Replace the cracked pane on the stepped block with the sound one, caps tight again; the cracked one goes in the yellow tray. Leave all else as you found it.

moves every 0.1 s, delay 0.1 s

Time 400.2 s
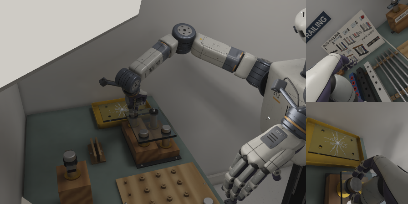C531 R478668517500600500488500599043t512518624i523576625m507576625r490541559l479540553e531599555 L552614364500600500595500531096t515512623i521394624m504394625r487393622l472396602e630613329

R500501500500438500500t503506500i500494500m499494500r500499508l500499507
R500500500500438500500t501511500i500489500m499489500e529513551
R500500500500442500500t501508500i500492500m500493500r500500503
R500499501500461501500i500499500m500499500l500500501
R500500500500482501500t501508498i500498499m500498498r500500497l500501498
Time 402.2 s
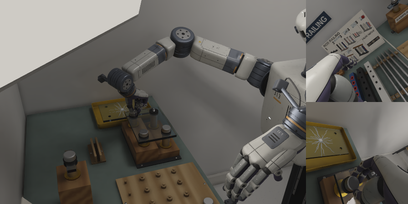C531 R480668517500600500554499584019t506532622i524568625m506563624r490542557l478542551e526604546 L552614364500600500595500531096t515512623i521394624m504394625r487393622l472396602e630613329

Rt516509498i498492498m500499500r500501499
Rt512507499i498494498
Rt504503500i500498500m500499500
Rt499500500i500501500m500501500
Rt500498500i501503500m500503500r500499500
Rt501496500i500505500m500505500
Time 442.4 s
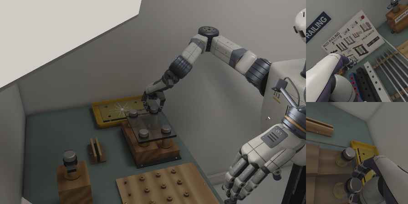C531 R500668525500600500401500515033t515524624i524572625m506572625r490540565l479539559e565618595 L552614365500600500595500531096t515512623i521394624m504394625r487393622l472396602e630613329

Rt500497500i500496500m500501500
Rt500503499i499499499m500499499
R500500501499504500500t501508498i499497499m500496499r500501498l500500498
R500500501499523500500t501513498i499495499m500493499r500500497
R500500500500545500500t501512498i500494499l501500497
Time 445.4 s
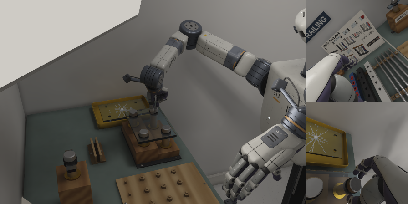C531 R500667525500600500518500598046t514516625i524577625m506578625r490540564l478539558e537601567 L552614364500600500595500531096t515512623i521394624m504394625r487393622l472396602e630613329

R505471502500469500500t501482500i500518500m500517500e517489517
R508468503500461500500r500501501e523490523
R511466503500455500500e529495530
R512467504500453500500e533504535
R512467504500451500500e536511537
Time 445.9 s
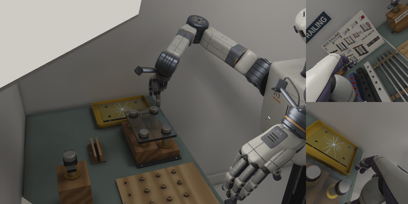C531 R503651526500600500454500589081t515499625i524595626m506594625r490540566l478539559e549599579 L552614364500600500595500531096t515512623i521394624m504394625r487393622l472396602e630613329

R512467505500452500500e537518536
R512467504500452500500e537524534
R511471504500458500500e532525527
R508479503501468500500
R505487502501480500500
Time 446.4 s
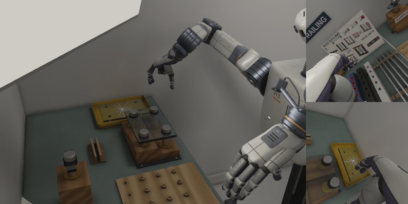C531 R508637528500600500409500541081t515498624i524595626m506594625r490540566l478539559e564608594 L552614364500600500595500531096t515512623i521394624m504394625r487393622l472396602e630613329

R502494500500491500500
hold
hold
hold
hold
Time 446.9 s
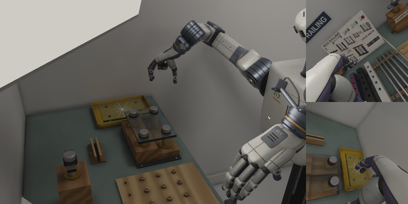C531 R509635528500600500404500529081t515498624i524595626m506594625r490540566l478539559e566610595 L552614364500600500595500531096t515512623i521394624m504394625r487393622l472396602e630613329

hold
hold
hold
hold
hold
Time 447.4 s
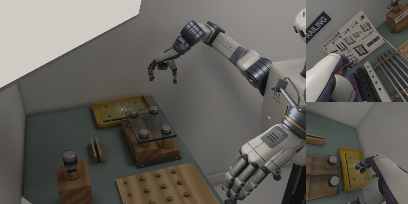C531 R509635528500600500404500529081t515498624i524595626m506594625r490540566l478539559e566610595 L552614364500600500595500531096t515512623i521394624m504394625r487393622l472396602e630613329

done
